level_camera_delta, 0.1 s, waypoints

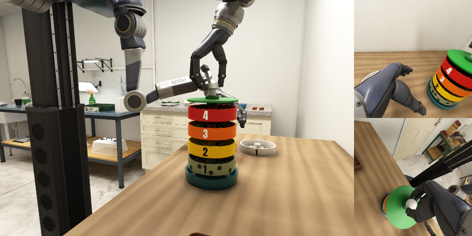R 93 4 571, 21 98 0, -98 21 -1, 25, tips 16 27 124, 21 67 126, 4 67 125, -12 61 122, -27 63 109. L 161 128 728, -27 71 -65, -92 0 38, 96, tips 15 12 123, 21 -106 124, 4 -106 125, -13 -107 122, -28 -104 102. Base. Camera 268, 0 16 99, 100 1 0

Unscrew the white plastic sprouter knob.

R500500500499510499504t500498500i499503500m500504500r500504500l500504500 L500500500501500500500 B500500500
